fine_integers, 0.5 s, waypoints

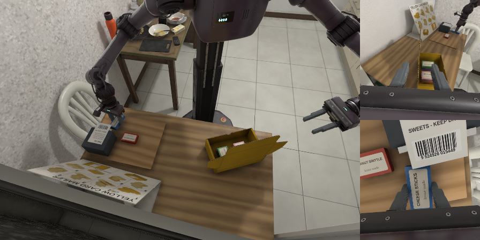R 178 -576 56, 10 -6 -99, -54 -84 0, 43. L 525 194 301, 5 -93 -37, -100 -5 -1, 44. Base. Camera 804 -309 906, -55 6 -83, 18 98 -5
17847,-57649,5615,29827,-8697,1754,4283,52526,19361,30097,15220,-14593,10394,4364,0,0,0

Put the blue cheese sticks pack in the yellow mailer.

15960,-56785,7112,29787,-8698,2016,3310,52569,19310,30087,15221,-14591,10392,4364,6,4,-4
